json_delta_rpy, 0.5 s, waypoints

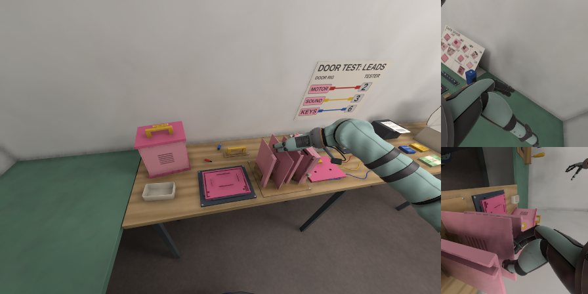R 535 -322 166, 67 2 -74, -1 100 1, 21, tips 12 23 104, 20 56 105, 5 56 105. L 363 440 411, 73 47 -50, 66 -67 33, 81, tips 13 10 103, 18 -89 104, 3 -89 105. Base. Head -10 32. Camera 170 -16 529, 73 -15 -66, -17 -98 3

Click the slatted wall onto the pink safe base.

{"right": {"position": {"x": 0.0, "y": -0.2, "z": -10.9}, "grip": 0.27, "thumb": {"thumb_x": -0.2, "thumb_y": -0.4, "thumb_z": 0.1}, "index": {"index_x": -0.1, "index_y": 0.0, "index_z": 0.4}, "middle": {"middle_x": 0.0, "middle_y": 0.5, "middle_z": 0.4}}, "left": {"position": {"x": -0.1, "y": 0.1, "z": 0.0}, "rotation": {"roll": 0.3, "pitch": 0.0, "yaw": 0.0}}, "base": {"forward": -0.1, "left": 0.5, "turn_left": 0.0}}
